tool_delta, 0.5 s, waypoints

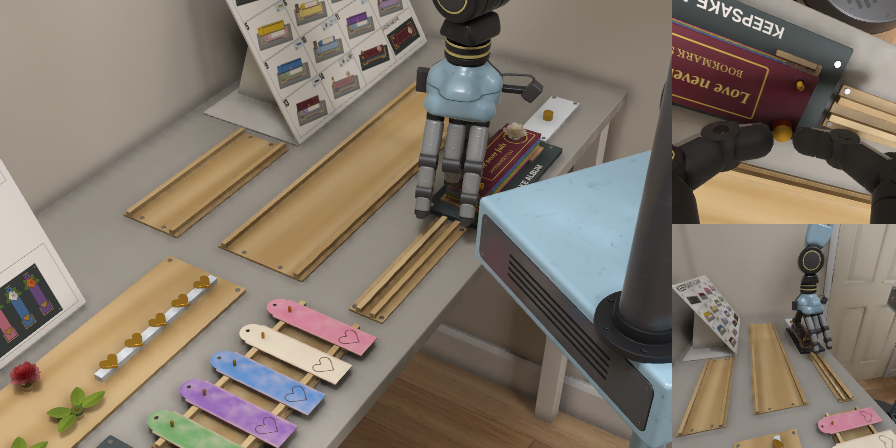R 166 800 1198, -1 100 -4, -27 -4 -96, 14, tips 0 -20 158, 30 100 175, 0 17 161, -30 99 175. Camera 853, 0 60 80, 100 1 0

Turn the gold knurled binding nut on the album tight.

R501500504500503417496t500504500i500524482m500497499r500526482
